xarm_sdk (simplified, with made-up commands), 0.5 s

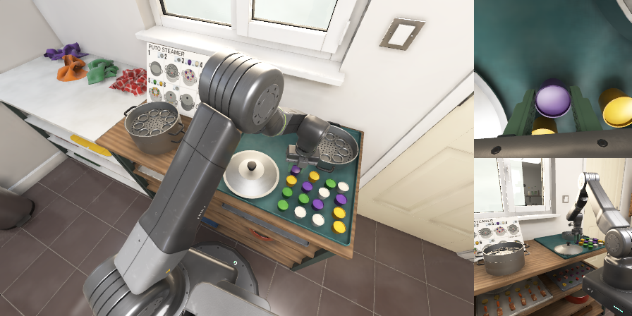R -220 -539 810, 0 0 -100, -98 -20 0, 38. Base. Camera -146 -72 1446, 21 -55 -81, -93 -36 0
arm.set_servo_cartesian([-219.8, -539.3, 809.7, -179.9, -0.1, -78.3])
arm.set_gripper_position(292)
base.move(0.0, 0.0, 0.0)

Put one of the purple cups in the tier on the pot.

arm.set_servo_cartesian([-196.1, -538.6, 886.9, -179.9, 0.1, -78.5])
arm.set_gripper_position(254)
